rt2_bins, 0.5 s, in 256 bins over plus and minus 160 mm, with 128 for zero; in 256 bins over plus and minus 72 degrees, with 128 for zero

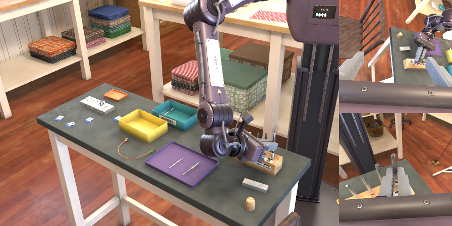R 427 -152 88, -65 67 -37, 72 69 0, 7. L 454 88 279, 49 -64 -59, -53 -76 39, 110. Base. Camera 1398 -160 766, -82 -25 -51, -26 96 -5

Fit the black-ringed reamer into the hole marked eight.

0 128 127 128 128 128 128 205 128 128 128 128 128 128 0 128 128 128
